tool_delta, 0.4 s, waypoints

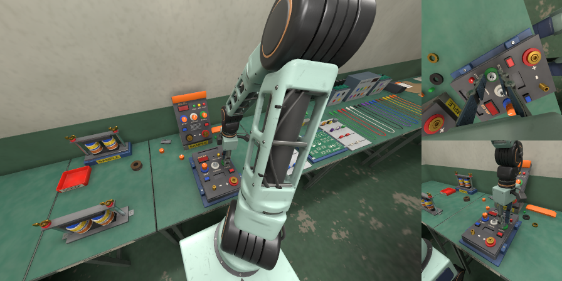R 78 590 435, 0 100 -1, 11 -1 -99, 34. Base. Camera 681, 0 72 69, 100 0 0

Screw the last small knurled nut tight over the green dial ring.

R500500499501500398500 B500500500
